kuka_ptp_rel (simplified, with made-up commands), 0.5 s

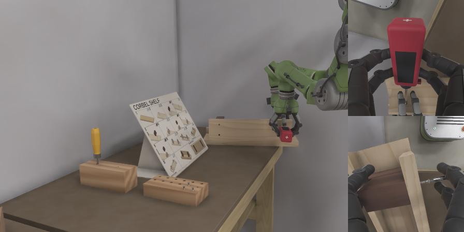R joints 25 -25 57 68 123 137 10, 363 -353 98, -16 -3 -99, -5 100 -2, 101, tips 18 -59 147, 18 58 147, -18 59 146, -18 -71 142. L joints -54 -2 25 84 144 119 30, 321 -170 104, 4 -18 -98, 97 26 -1, 34, tips 19 26 142, 18 -24 143, -18 -24 141, -18 26 143. Torso joints 822. Base. Camera 102 1188 420, 47 -87 -17, -88 -47 -4

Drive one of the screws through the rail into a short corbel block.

R: PTP_REL {A1 -0.36, A2 -0.55, A3 0.27, A4 0.44, A5 -0.17, A6 0.30, A7 0.14}
R: GRIP(101.0)
L: PTP_REL {A1 -0.01, A2 -0.07, A3 0.03, A4 0.08, A5 -0.02, A6 0.02, A7 0.00}
L: GRIP(18.9)
